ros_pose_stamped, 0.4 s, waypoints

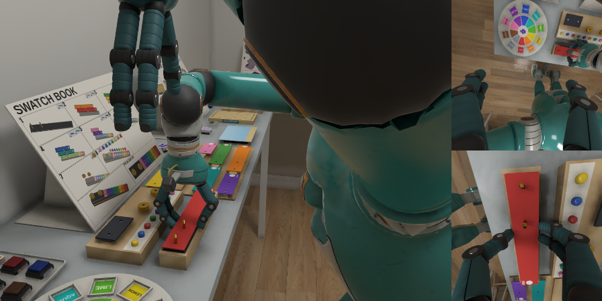R 400 20 47, 1 -3 -100, 99 -12 1, 38, tips 0 -29 145, 12 26 146, -12 26 146. L 375 250 346, 0 0 -100, 0 -100 0, 126, tips 0 75 145, 12 -74 147, -12 -74 147. Base. Camera 265 622 431, 9 -93 -36, -100 -10 0
right_pose: {position: {x: 0.4005, y: 0.0204, z: 0.0473}, orientation: {x: 0.748, y: 0.664, z: -0.008, w: 0.013}}
right_gripper: {position: 0.0382}
right_thumb: {thumb_x: 0.0000, thumb_y: -0.0293, thumb_z: 0.1452}
right_index: {index_x: 0.0115, index_y: 0.0259, index_z: 0.1462}
right_middle: {middle_x: -0.0115, middle_y: 0.0260, middle_z: 0.1461}
left_pose: {position: {x: 0.3751, y: 0.2502, z: 0.3457}, orientation: {x: 1.000, y: 0.000, z: 0.001, w: 0.000}}
left_gripper: {position: 0.1261}
left_thumb: {thumb_x: 0.0000, thumb_y: 0.0751, thumb_z: 0.1454}
left_index: {index_x: 0.0115, index_y: -0.0741, index_z: 0.1465}
left_middle: {middle_x: -0.0115, middle_y: -0.0741, middle_z: 0.1465}
base: {forward: 0.0000, left: 0.0000, turn_left: 0.000}

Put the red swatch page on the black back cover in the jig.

right_pose: {position: {x: 0.4005, y: 0.0203, z: 0.0479}, orientation: {x: 0.748, y: 0.664, z: -0.008, w: 0.013}}
right_gripper: {position: 0.0428}
right_thumb: {thumb_x: 0.0000, thumb_y: -0.0314, thumb_z: 0.1452}
right_index: {index_x: 0.0115, index_y: 0.0279, index_z: 0.1462}
right_middle: {middle_x: -0.0115, middle_y: 0.0280, middle_z: 0.1461}
left_pose: {position: {x: 0.3751, y: 0.2501, z: 0.3457}, orientation: {x: 1.000, y: 0.000, z: 0.001, w: 0.000}}
base: {forward: -0.0001, left: -0.0001, turn_left: 0.000}
